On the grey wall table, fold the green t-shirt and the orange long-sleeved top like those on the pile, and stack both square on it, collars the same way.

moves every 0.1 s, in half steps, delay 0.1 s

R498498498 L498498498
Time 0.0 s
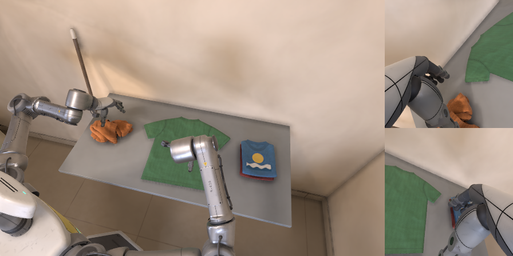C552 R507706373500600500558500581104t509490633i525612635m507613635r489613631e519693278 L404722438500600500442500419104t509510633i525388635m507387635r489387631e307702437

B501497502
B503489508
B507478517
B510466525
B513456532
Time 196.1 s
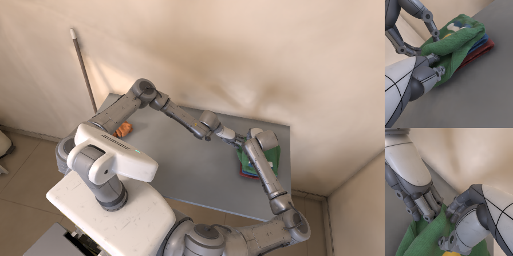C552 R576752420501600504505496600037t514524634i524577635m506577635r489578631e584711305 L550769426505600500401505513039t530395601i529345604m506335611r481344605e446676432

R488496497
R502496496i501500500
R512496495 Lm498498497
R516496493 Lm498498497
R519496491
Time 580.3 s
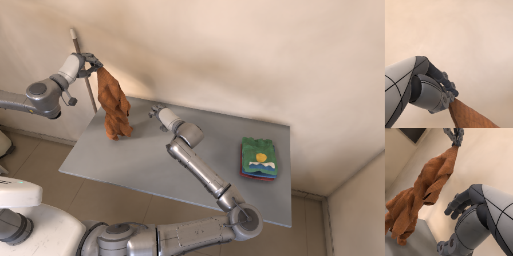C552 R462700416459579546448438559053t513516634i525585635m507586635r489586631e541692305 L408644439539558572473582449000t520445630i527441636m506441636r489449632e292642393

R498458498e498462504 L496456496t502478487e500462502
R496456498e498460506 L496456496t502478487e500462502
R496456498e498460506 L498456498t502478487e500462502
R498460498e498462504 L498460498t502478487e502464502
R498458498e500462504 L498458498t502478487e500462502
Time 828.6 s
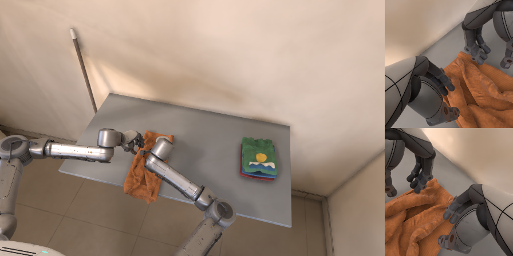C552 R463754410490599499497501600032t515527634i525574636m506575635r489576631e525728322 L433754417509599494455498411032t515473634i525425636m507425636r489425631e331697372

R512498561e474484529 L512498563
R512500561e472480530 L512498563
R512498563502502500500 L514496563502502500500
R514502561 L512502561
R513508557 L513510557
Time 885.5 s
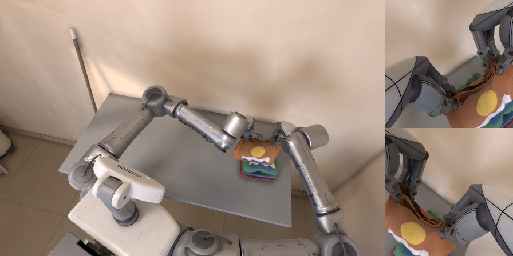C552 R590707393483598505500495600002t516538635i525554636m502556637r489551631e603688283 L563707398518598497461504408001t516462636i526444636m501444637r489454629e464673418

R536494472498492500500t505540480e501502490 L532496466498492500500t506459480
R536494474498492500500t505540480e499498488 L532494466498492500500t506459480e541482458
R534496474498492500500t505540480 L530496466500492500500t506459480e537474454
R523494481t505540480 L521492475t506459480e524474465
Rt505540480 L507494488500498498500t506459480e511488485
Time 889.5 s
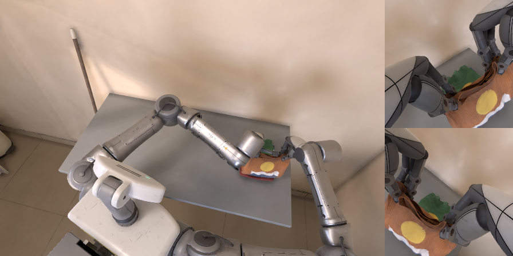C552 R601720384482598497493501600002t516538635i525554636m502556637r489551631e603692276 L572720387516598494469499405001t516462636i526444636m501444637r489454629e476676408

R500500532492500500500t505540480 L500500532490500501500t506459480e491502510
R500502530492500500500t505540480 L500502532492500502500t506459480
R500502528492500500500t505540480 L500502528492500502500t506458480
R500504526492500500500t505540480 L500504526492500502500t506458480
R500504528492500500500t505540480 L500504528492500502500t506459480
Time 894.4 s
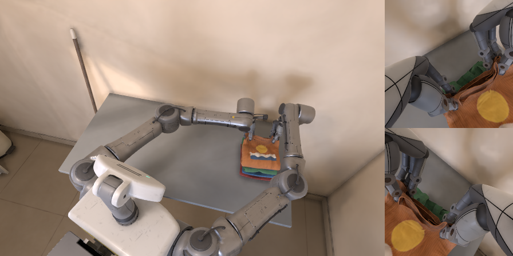C552 R605746423479590462494537593001t516538635i525554636m502556637r489550631e586699338 L577746427511590458471463412001t516462636i526444636m501444636r489454629e474694412

Rt505540480 Lt506458480
Rt505540480 Lt506458480
Rt505540480 Lt506458480
Rt505540480 Lt506458480
Rt505540480 Lt506458480
Rt505540480 Lt506458479
R496496496t505540480 Lt506458479
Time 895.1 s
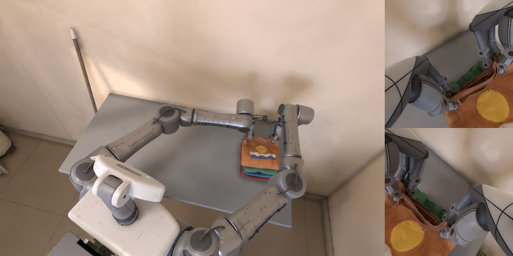C552 R605747424479590462494537593001t516538635i525554636m502556637r489550631e586700339 L577747427511590458471463412001t516462636i526444636m501444636r489454629e474695413

Rt505540480 Lt506458480
Rt505540480 Lt506458480
Rt505540480 Lt506458480
Rt505540480 Lt506458480
Rt505540480 Lt506458479
Rt505540480 Lt506458479
Rt505540480 Lt506458480
Rt505540480 Lt506458480
Rt505540480 Lt506458480
Rt505540480 Lt506458480
Rt505540480 Lt506458480
Rt505540480 Lt506458479
Rt505540480 Lt506458479
Rt505540480 Lt506458480
Rt505540480 Lt506458480
Rt505540480 Lt506458480
Rt505540480 Lt506458480
Rt505540480 Lt506458480
Rt505540480 Lt506458479
Rt505540480 Lt506458479
Rt505540480 Lt506458480
Rt505540480 Lt506458480
Rt505540480 Lt506458480
Rt505540480 Lt506458480
Rt505540480 Lt506458480
Rt505540480 Lt506458479
Rt505540480 Lt506458479
Rt505540480 Lt506458480
Rt505540480 Lt506458480
Rt505540480 Lt506458480
R496500498t505540480 L496500500t506458480
R494506498t505540480 L496506498t506458480
R494512496t505540480 L494512498t506458479
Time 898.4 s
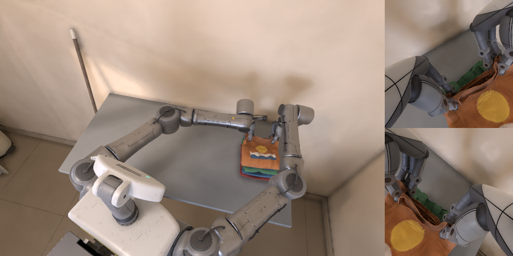C552 R605748424479590462494537593001t516538635i525554636m502556637r489550631e586700338 L577748427511590458471463412001t516462636i526444636m501444636r489454629e474695412

R494514496t505540480e495502512 L494516498t506458480
R496514496t505540480 L494516498t506458480
R494514496500500500500t505540480 L496514496t506458480
R494514496t505540480 L496512496t506458480
Rt505540480 Lt506458480
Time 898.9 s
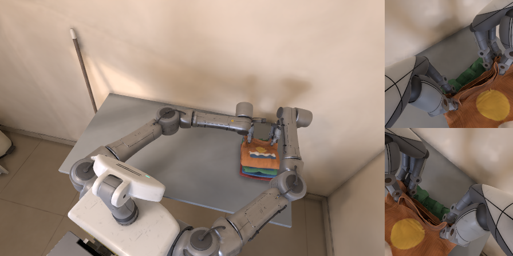C552 R605752423479590462494537593001t516538635i525554636m502556637r489550631e586701337 L577752427511590458471463412001t516462636i526444636m501444636r489454629e474697413

Rt505540480 L494500500t506458480
Rt505540480 Lt506458480
Rt505540480 Lt506458480
Rt505540480 L496498498t506458480
Rt505540480 Lt506458480
Rt505540480 L496498496t506458480
Rt505540480 Lt506458480
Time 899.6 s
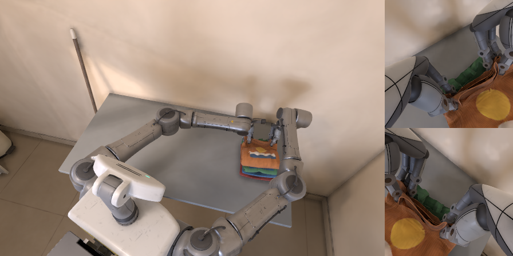C552 R605752423479590462494537593001t516538635i525554636m502556637r489550631e586702337 L577752427511590458471463412001t516462636i526444636m501444636r489454629e473698413

Rt505540480 Lt506458480
Rt505540480 Lt506458480
Rt505540480 Lt506458480
Rt505540480 Lt506458480
Rt505540480 Lt506458480
R496498500502500500500t505538483i494479490m504487493r500502501 Lt505461481i493522489m504513493r500498500
R496498500504500500500t503526490i497490495m504493495r500505501 L496498500504500500500t503474489i496513494m505507495r500495501
R496498502506500500500t501511497i499500499m503499497r500507500 L498498502506500498500t501489497i498502498m504501498r500492502
R496498502506500498500t500501499i500511501m499505498r500511501 L498498504506500498500t500499499i499494500m502495499r500488502
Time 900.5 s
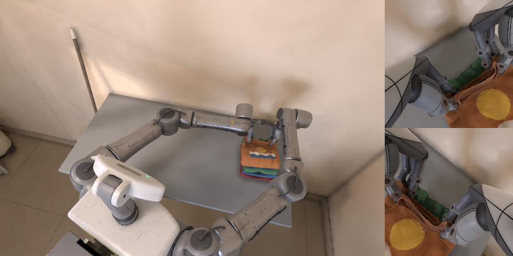C552 R605753424479591464494535593002t517539635i525556636m507558637r489555631e587702336 L577753427511591461470465411003t516461635i527443636m506441637r489449630e473698413

R494498504508500498500t501504499i499503499m499500498r500505500 L498498504506500498500t501496499i498498499m500500499r500490502
R494498504508500500500t500500499i499504498m499502498r500505500 L498498504508500496500t500499498i498496498m500498498r500491501
R496498502508500500500t500501500i499500498 L498498504508500496500t501497498i498500498m501501498r500496500
R496498502508500498500t499497500i500505499m500505499r500505500 L498500504506500498500t500501499i499496499m501497498r500495500
R498498502508500498500i500503500 L498500502506500498500i499498500r500498500
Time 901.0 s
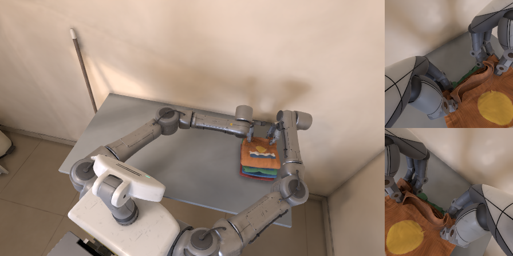C552 R605753425479593470494529595008t517539634i525563635m506563635r489562631e588704334 L578753429513593466470471409008t517461634i524437635m507438635r489438631e473698413

R496496504508500500500t499494500i500507500m501507500r500506500 L498498502508500498500t499504499i500495499m500494499r500495500
R496494504510500501500i500502500m500502500r500503500 L498496502510500497500t499504500i500497500
R496496502510500499500t499494500i500504501m500504501r500505500 L498494504510500497500t499508500i501494501m499494501r500493500
R496496502510500499500t500497500i500501501m500501501r500503500 L498496502508500498500t499505500i501497501m499497501r500496500
R496496502510500499500t499495500i500504501m500505501r500506500 L498496504508500498500t499506500i501495500m500495501r500494500
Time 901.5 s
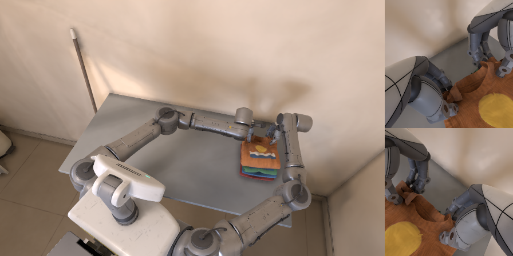C552 R605753427480595478494521598023t515531635i525570636m506570635r489570631e591706330 L578753430514595474470479407023t515469634i524430635m506429635r489430631e472698414

R496494504510500501500t500498500i500502500m500502500r500502500 L498496502510500499500t500503500i500497500m500497500r500497500
R496496504510500501500t499496500i500505500m500505500r500505500 L498496504510500497500t499505500i500494500m500495500r500494500
R496496504510500499500t500499500i500501500m500501500r500501500 L498496502510500497500t500503500i500497500m500498500r500497500
R496494502508500498500t499496500i500504500m500504500r500504500 L498496504510500499500t499505500i500495500m500495500r500495500
R496492502510500499500t500499500i500501500m500501500r500501500 L498494504510500499500t500503500i500498500m500497500
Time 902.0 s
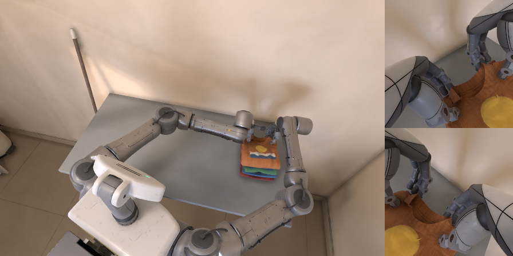C552 R604752428480597486494513599030t515527634i525574636m506574636r489575631e592708327 L579752431516597482469487406033t515474634i525424635m506425635r489424631e471698414

R496494502510500501500t499496500i500504500m500504500r500504500 L498492502508500498500t499505500i500495500m500494500r500495500
R496494504510500501500t500499500i500501500m500501500r500501500 L498492502508500496500t500503500i500498500m500498500r500498500
R496494504510500499500t499496500i500504500m500504500r500504500 L498494504510500497500t499505500i500495500m500495500r500495500e502492498
R496492504510500499500t500499500i500501500m500501500r500501500 L498494504510500499500t500502500i500498500m500498500r500498500
R496492502510500499500t499496500i500504500m500504500r500504500 L498492504508500498500t499505500i500495500m500495500r500495500
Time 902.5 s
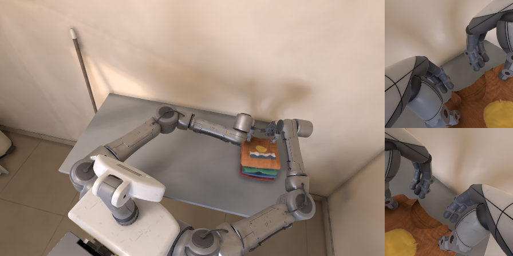C552 R604751430481598495494503600039t514523634i525579636m506579636r488579632e593710323 L579751433517598491469497405046t514480634i525418635m507417635r489417631e471696415

R498490502508500498500t500499500i500501500m500501500r500501500 L498490500508500498500t500502500i500498500m500498500r500498500
R498484500t499496500i500504500m500504500r500504500 L496484500t499505500i500495500m500495500r500495500
R498478500504500500500t500499500i500501500m500501500r500501500 L496478500504502500500t500502500i500498500m500498500r500498500
R498476498504500498500t499496500i500504500m500504500r500504500 L494476500504500500500t499505500i500495500m500495500r500495500
R498476498504500498500t500499500i500501500m500501500r500501500 L494476498504500500500t500502500i500498500m500499500r500498500
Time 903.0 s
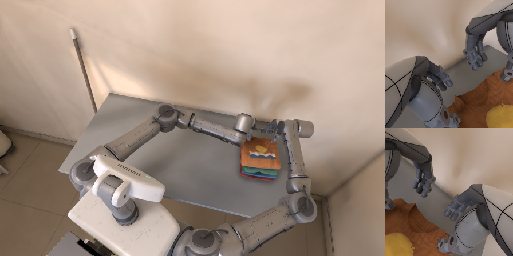C552 R605747430482598500494498600046t514520635i525582636m506582636r488583632e594710321 L579747434518598496469502405056t513485634i525413635m507413635r489413631e471695415

R498474498504500498500t499496500i500504500m500504500r500504500 L494476498504500500500t499505500i500495500m500496500r500495500
R498474498t499494500i500506500m500506500r500506500e500486504 L494476500t499505500i500495500m500495500r500495500
R500474498t498490500i500509500m500509500r500509500e500480506 L494474500t499505500
R500474498t499491499i500508499m500508499r500508500e497486510 L492474500
R500476496 L492474498i500499500r500499500
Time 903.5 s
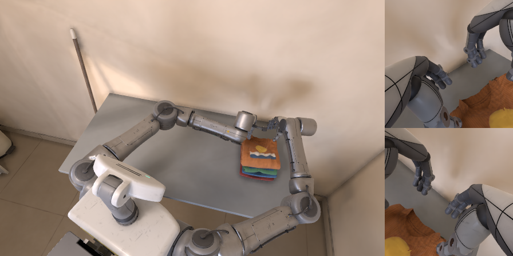C552 R605742430482598502494497600062t512512635i525590636m507590636r488591632e595707320 L579742434518598498469503405068t512491634i525407635m507407635r489406631e471692415

R500474496i500502500m500502500 L492474498
R500472496 L492474498
R500472498 L492474498
R500474498 L492474498
R500478498 L492478500
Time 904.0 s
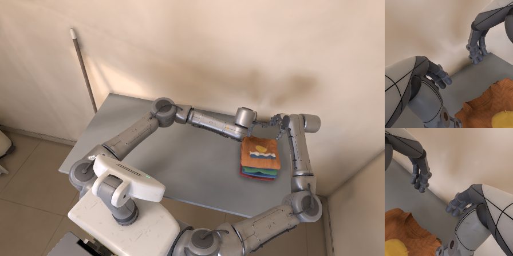C552 R606735430482598502494497600070t512508634i525594636m507594636r488594632e595703320 L577735433518598498469503405069t512492634i525407635m507406635r489406631e469688416

hold
hold
hold
hold
R501488478502498498500i500501500m500501500r500501500 L485488481502502500500t500501500i500499500m500499500r500499500
R504478458504496496500t500499500 L474476462504504500500
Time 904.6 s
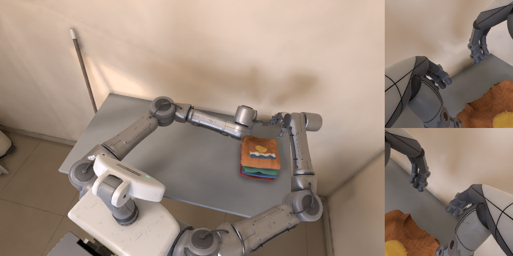C552 R607734430482598502493497600070t512508634i525594636m507594636r488594632e595702321 L577734433517598498469503405069t512492634i525407635m507406635r489406631e469687417

R507470446504496496500i500502500m500502500r500502500 L467470452504504502500t500502500i500498500m500498500r500498500
R507470446502494498500i500501500m500501500 L467472452504504502500t500501500i500499500m500499500r500499500e490482507
R509472448502494498500t500498500i500502500m500502500r500502500 L469474454504506502500t500502500i500498500m500498500r500498500e492480506
R509476450502496498500 L471476456504506502500e494482504
R507482450504496498500 L471480454504506502500e494488504
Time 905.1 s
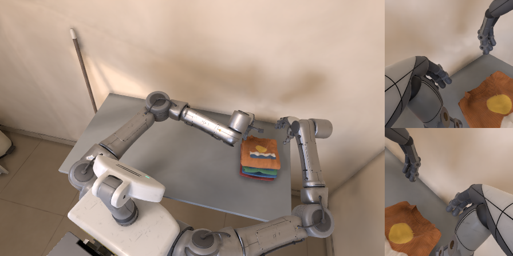C552 R610727416485599505489493599073t511507634i525596636m507596636r488596632e600701308 L569727422516599501465507407073t511494634i525404635m507404635r488404631e465683420

R507486450504494498500 L473486452504506502500e496490502
R507490450504494500500 L475490454e498492500
R507490450504494500500 L475492454502504500500
R507492450502494500500 L475492454504506500500
R507492448502494498500 L475490454504506502500
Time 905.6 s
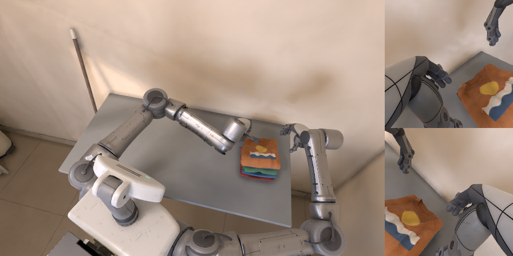C552 R613724404486599508484490598074t511506634i525596636m507596635r488597632e603700295 L563724410516599504461510409074t511494634i525404635m507404635r488403631e462680421

R507490450504494498500 L475490452504506502500
R507490448504494500500e502490458 L475492452504506500500
R507490448504494500500 L475492454504506500500
R507490454 L476492459502506500500e502488496
R502494472502498500500 L484494473e504492496
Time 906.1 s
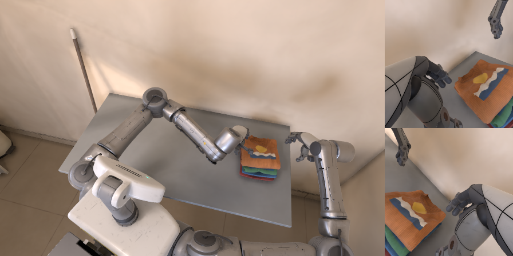C552 R616722389486598511479486597074t511506634i525596636m507596635r488597632e603697279 L557722397516598507455514412074t511494634i525404635m507404635r488403631e462677421

R499496490
L496500500500500502500
hold
hold
hold
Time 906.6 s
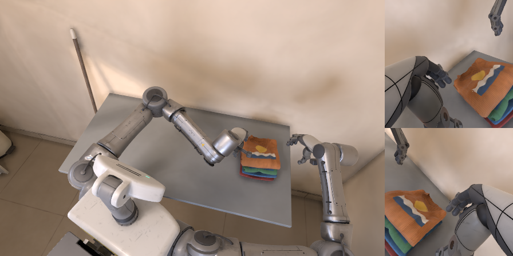C552 R616722388486598512478486597074t511506634i525596636m507596635r488597632e603697278 L556722396515599507455514412075t511494634i525404635m507404635r488403631e462677421

L498496498
L498496498
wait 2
Li500499500
Lt502489502i501490499m500495501r500499500
Lt506463501i502470492m500482501r499489499
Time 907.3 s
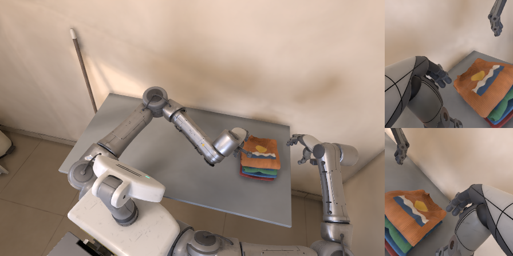C552 R616722388486598511478486597074t511506634i525596636m507596635r488597632e603697278 L556722396515599507455514412075t511494634i525404635m507404635r488403631e463677420

Lt512434491i503455481m499457494r497468494
Lt516417470i503457474m498447484r495458487
Lt514435466i501475482m498457480r494456477
Lt508465476i500489490r495472481
Lt503490491i500493493m500489490r497486488
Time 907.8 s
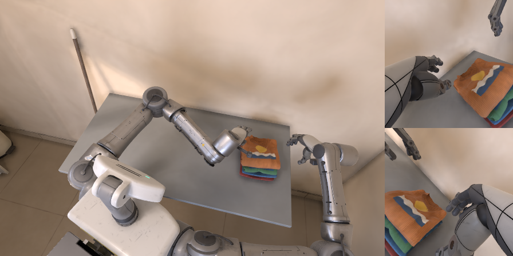C552 R616722388486598512478486597074t511506634i525596636m507596635r488597632e603697278 L556722396515599507455514412044t527410614i529352612m505348623r484359619e463677420

Lt501496496m500492492r499494494
Lt501496496
Rt502511502i501510498m500504500r500501500
Rt506536502i502527492m500517500r500511499
Rt511565492i503546480m499541494r498528495
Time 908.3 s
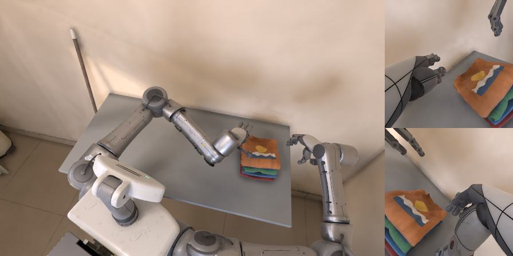C552 R616722388486598512478486597073t512511635i525602635m507599636r488598632e603697278 L556722396515599507455514412040t530396601i529345605m505335610r481343605e463677420

Rt516584469i503546474m498560478r494549482
Rt514565467m498549476r494542480
Rt508535476i501512488m499523486r495524485
Ri500505493m500508492r498510491
Rt501505494i500503496m500503496r499507492
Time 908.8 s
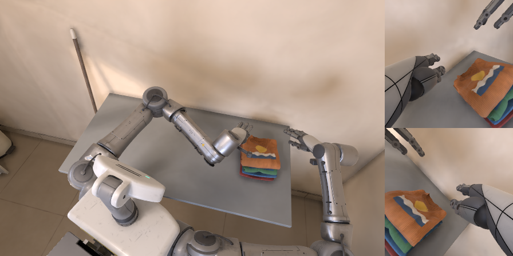C552 R616722388486598512478486597042t529599607i529652608m505662614r482649613e603697278 L556722396515599507455514412039t530395601i529345605m505334610r481343605e463677420

R494500498500500498500t501504496 L498500498
R486514495504502496500m500502498 L506512492504498498500
R477528491508504496500 L515528487510496499500
R473534488510504497500r500501500 L519536483512494501500
R471536488510504497500 L521536481512494501500
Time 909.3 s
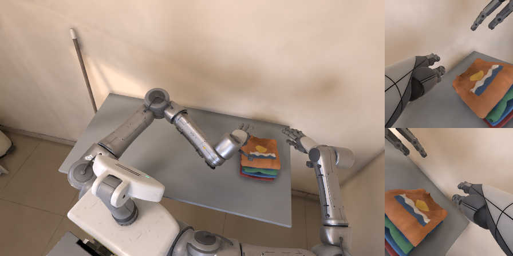C552 R613726387488598515480483596040t530604601i529655604m505666610r481656605e603699272 L559726394515598512456518412039t531395601i529345605m505334610r481343605e468679417

R471538490510506497500 L521536483512496501500
R469538490510506497500 L519536485512496501500
R471536490510504495500 L519536485510496501500e536514466
R471536490510504495500 L519536483510494499500
R471536490510504497500 L521536483512494499500
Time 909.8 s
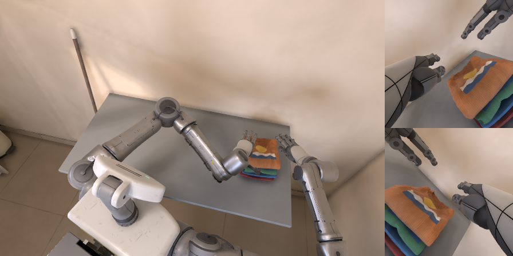C552 R607735385493597524483475595040t530605601i529655604m505666610r481657605e601701264 L564735391513597521460525412039t531395601i529345605m505334610r481343605e475683411

R473536490510504497500 L519538485510496501500
R478536493 L513538489506498500500
R484538497 L506538494
R490538499 L502536498
R492538500 L500538498
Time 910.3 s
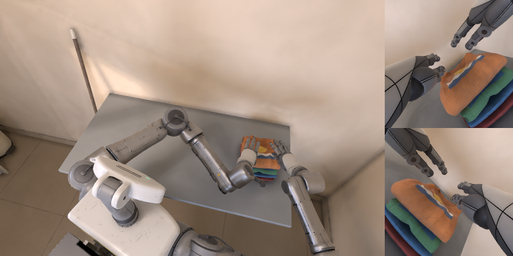C552 R602746384496595530485470594040t530605601i529655604m505666610r481657605e600705258 L569745388512595529463531413039t531395601i529345605m505334610r481343605e482689404

R492536498 L502538498e509522490
R492536498 L502536496e509518488
R494530498 L500528496
R494524500 L498522500
R494522500 L496522500
